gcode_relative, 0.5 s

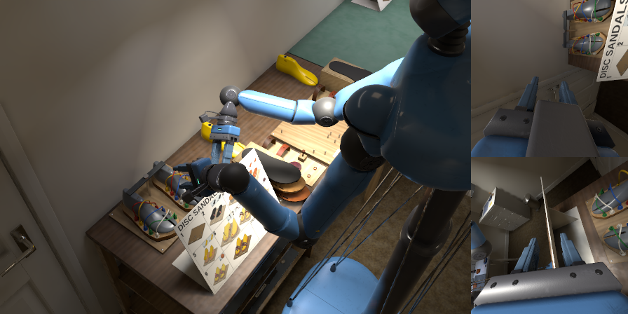R 523 207 1129, -34 71 -61, 87 -1 -50, 44. L 495 409 1275, 82 0 -57, -55 26 -79, 44. Base. Camera -119 986 2285, 40 -53 -75, -80 -60 0

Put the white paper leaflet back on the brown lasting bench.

T1 G91 G1 X4.7 Y-11.0 Z9.0
